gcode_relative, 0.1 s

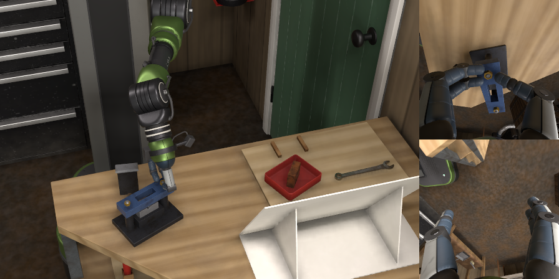R 661 -198 184, 0 0 -100, 100 0 0, 126, tips 0 -75 146, 12 74 147, -12 74 147. L 543 243 101, 0 -1 -100, 88 47 0, 16, tips 0 17 129, 12 -16 130, -12 -16 131. Base. Camera 1667 448 1285, -74 -6 -67, -8 100 0

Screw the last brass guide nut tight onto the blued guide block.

T2 G91 G1 X-0.9 Y-0.1 Z-0.4 A0.3 B0.2 C9.3 S16.3
